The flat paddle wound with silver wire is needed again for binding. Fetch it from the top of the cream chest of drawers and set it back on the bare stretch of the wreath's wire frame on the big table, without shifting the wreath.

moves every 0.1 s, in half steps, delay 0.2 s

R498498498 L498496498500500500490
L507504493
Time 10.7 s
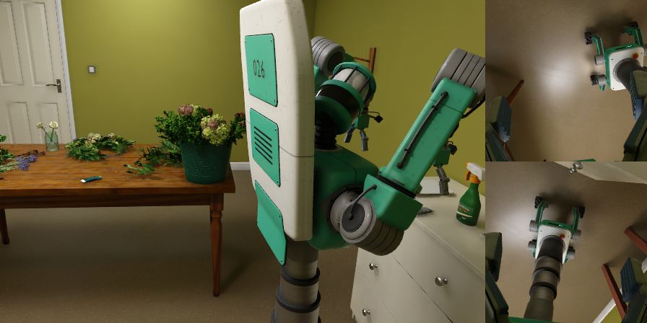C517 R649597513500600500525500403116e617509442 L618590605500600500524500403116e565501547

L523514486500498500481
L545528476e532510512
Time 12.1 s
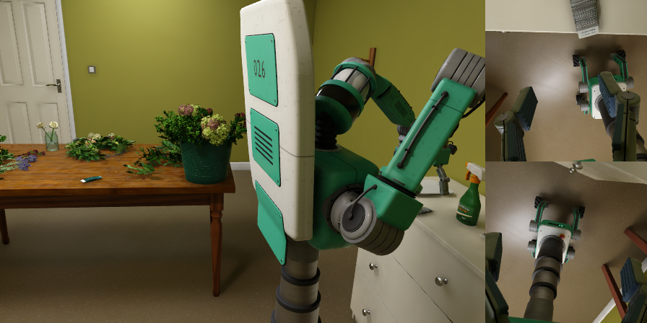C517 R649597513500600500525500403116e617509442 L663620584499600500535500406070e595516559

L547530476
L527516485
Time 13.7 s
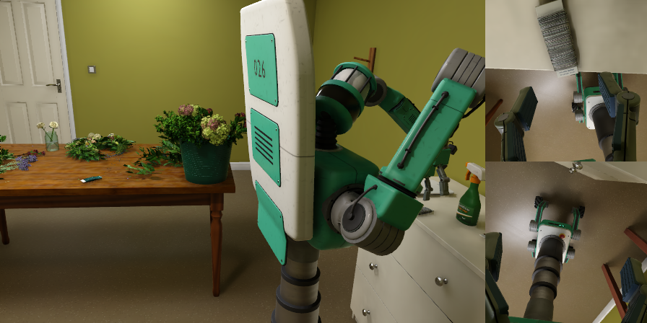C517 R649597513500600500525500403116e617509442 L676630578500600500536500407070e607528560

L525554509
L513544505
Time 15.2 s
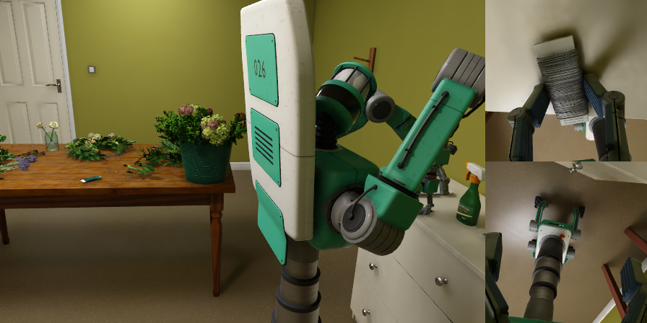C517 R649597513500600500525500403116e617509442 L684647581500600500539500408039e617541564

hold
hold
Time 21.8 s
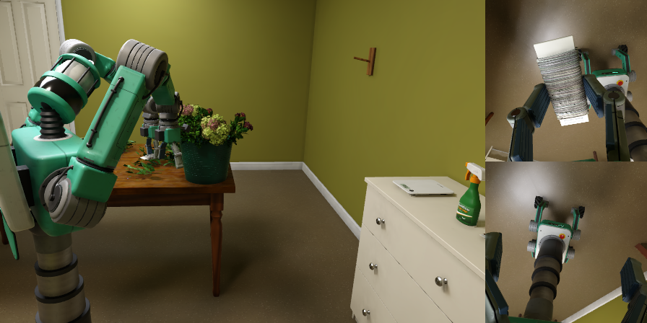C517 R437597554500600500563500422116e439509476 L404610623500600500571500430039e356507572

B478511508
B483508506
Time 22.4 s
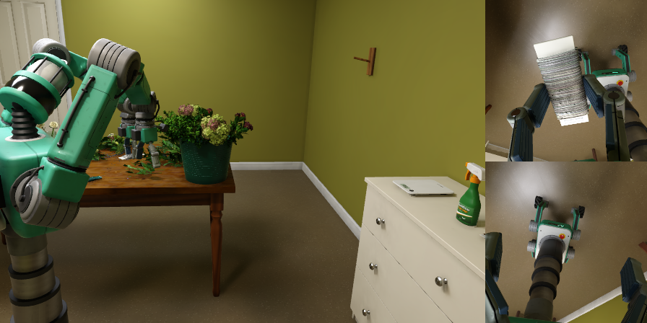C517 R419597553500600500566500425116e424509475 L384610620500600500574500433039e338507568

B504512501
B506520501
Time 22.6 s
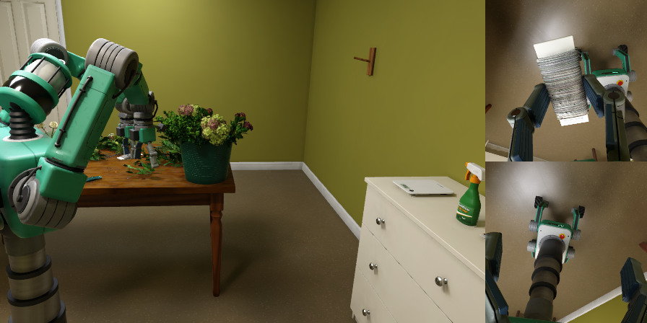C517 R418597553500600500566500425116e423509475 L383610620500600500574500433039e337507568

B508528501
B510534501
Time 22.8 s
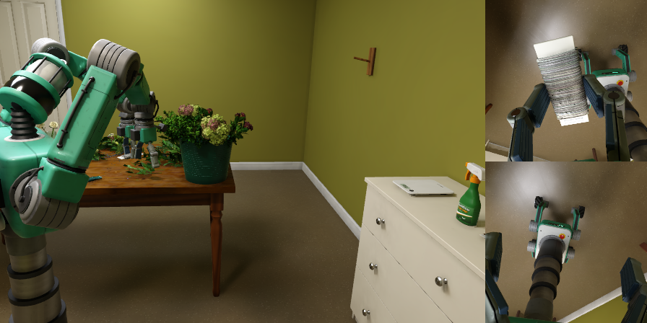C517 R419597554500600500566500425116e422509477 L383610621500600501574501433039e336507570

B512540501
B514545502
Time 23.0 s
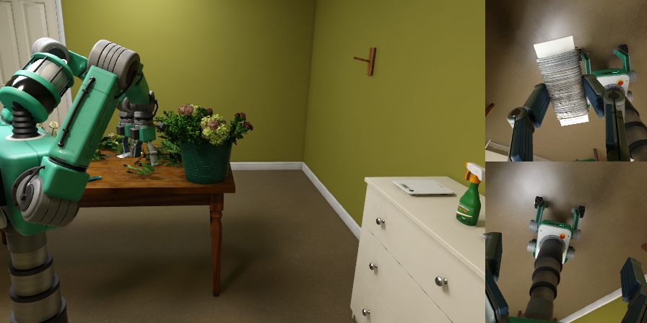C517 R416597559500600500566500425116e419509483 L381610626499600501574501433039e333507575

B515550502
B516555502
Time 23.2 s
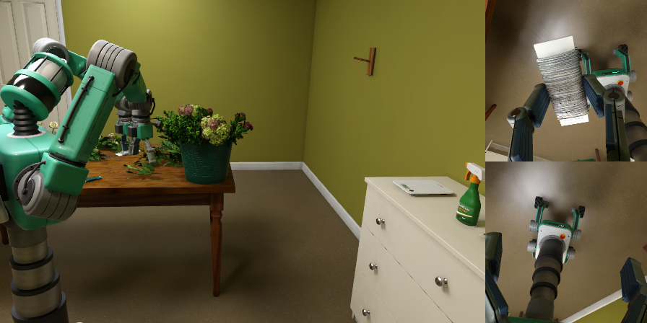C517 R412597568500600500566500425116e415509491 L376610635500600500574500433039e329507583

B517560503
B518564503
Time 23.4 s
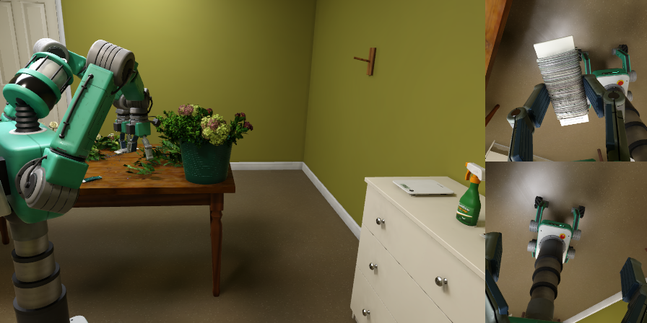C517 R407597578500600500566500425116e411509501 L371611645500600500575500433039e324507593

B520567503
B521569503
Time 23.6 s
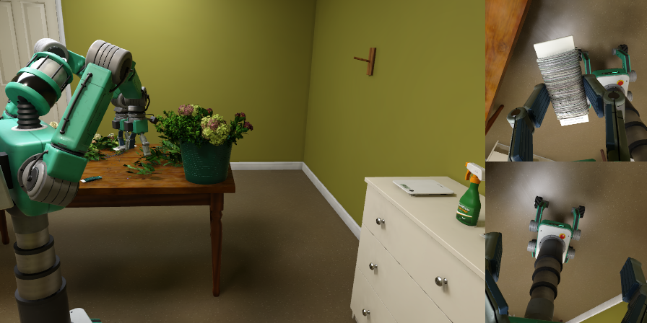C517 R401597590500600500567500425116e406509513 L365610657500600500575500434039e319507605

B521571503
B520572503
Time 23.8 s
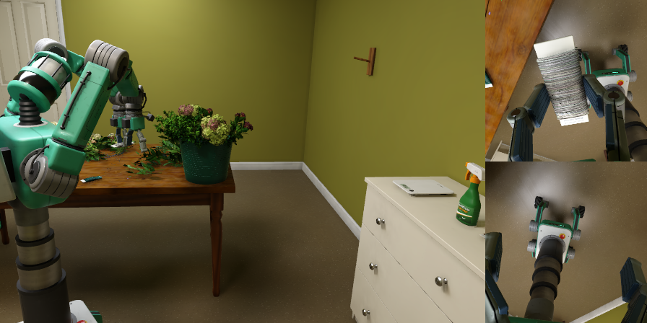C517 R395597603500600500567500426116e400509526 L358610670500600500575500434039e312507618

B521572503
B521571504
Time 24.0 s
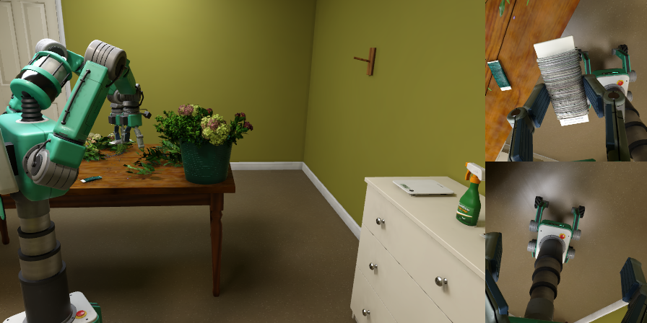C517 R388598618500600500567500426116e393509540 L351611684500600500575500434039e305507631

B521570504
B520569503
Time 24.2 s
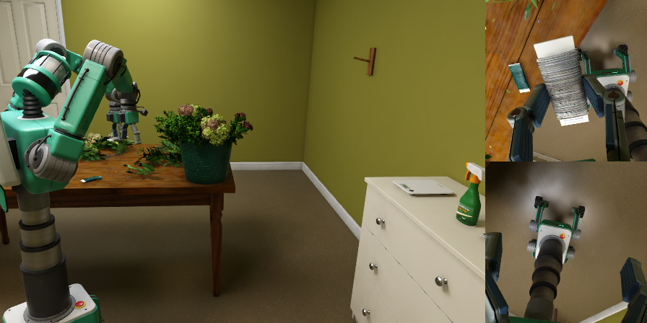C517 R380597632500600500568500426116e386509555 L343610699500600500576500435039e298507645

B519566503
B518563503
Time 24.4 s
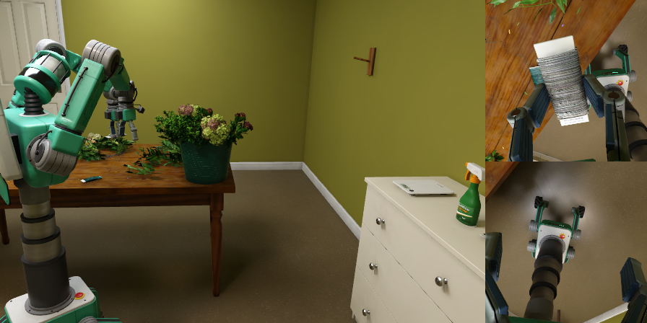C517 R373597647500600500568500427116e380509569 L336611713500600500576500435039e291507659

B517559502
B516554502
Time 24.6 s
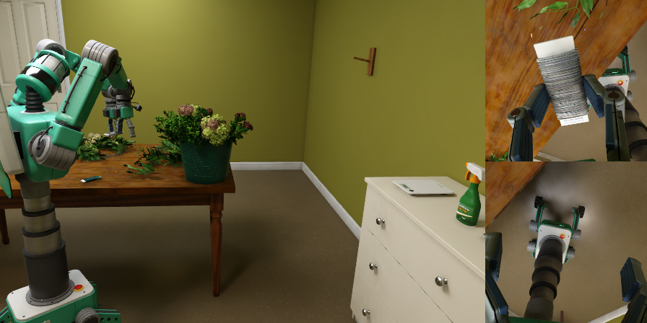C517 R366597661500600500568500427116e373509582 L329611726500600500576500435039e284507672

B514549502
B513544502
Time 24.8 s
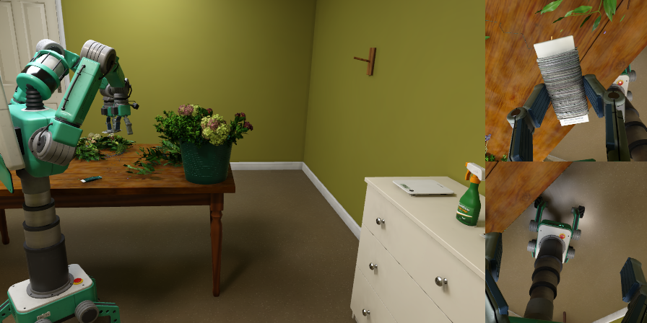C517 R360597673500600499569499427116e367509595 L322611738500600500577500436039e277507684

B511537502
B509531502
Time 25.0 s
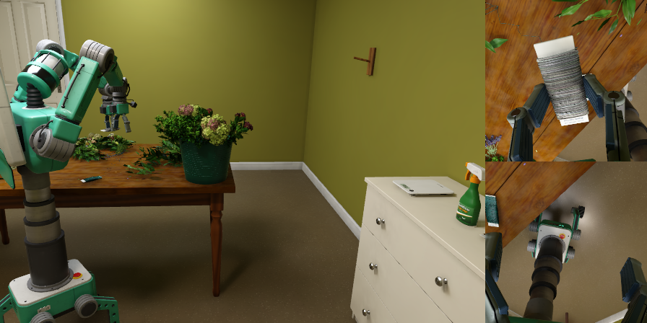C517 R355597683500600499569500427116e362509604 L317611748500600500577500436039e272507693

B507525501
B505518501
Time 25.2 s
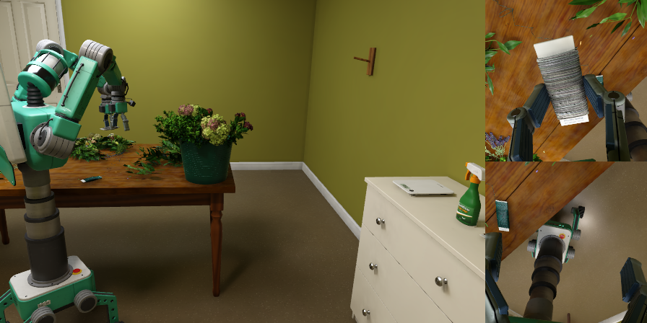C517 R351597691500600500569500428116e359509612 L312611756500600500577500436039e268507701

B503510501
hold
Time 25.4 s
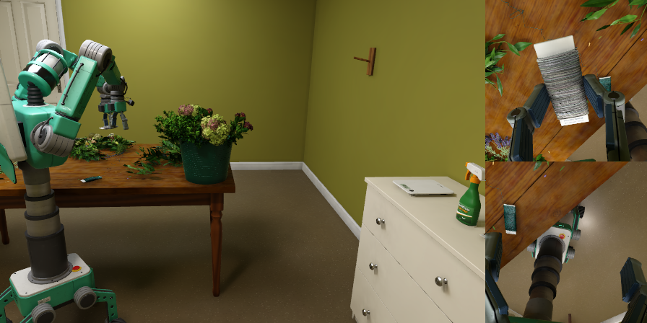C517 R348597696500600500569500428116e356509617 L309611761500600500577500436039e266507706

hold
hold
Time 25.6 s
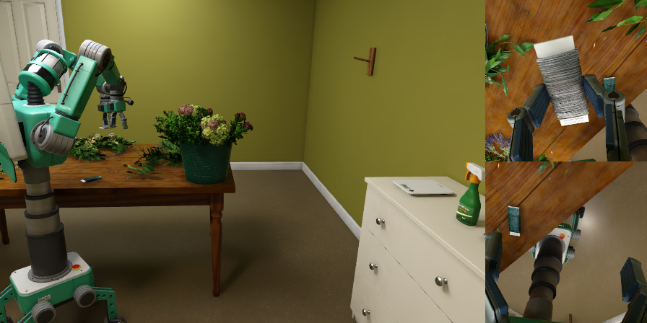C517 R346597698500600499569499428116e355509619 L308611764500600500577500436039e264507708

hold
hold
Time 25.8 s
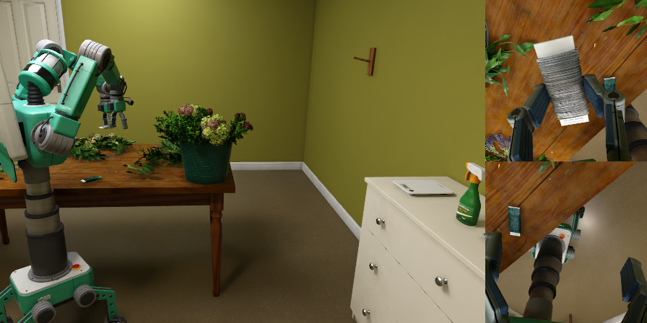C517 R347597698500600500569500428116e355509619 L308611763500600500577500436039e264507708

hold
hold
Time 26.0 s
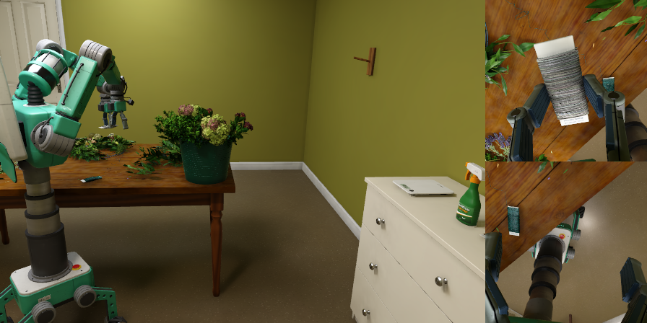C517 R347597697500600500569500428116e355509619 L309610763500600500577500436039e264507708

hold
hold
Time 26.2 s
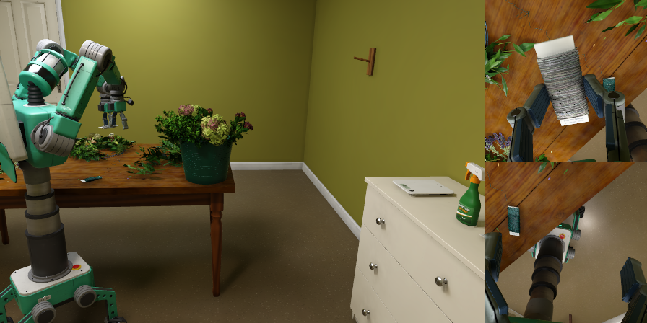C517 R347597698500600500569500428116e355509620 L308610763500600500577500436039e264507709

hold
L493504513500492500500
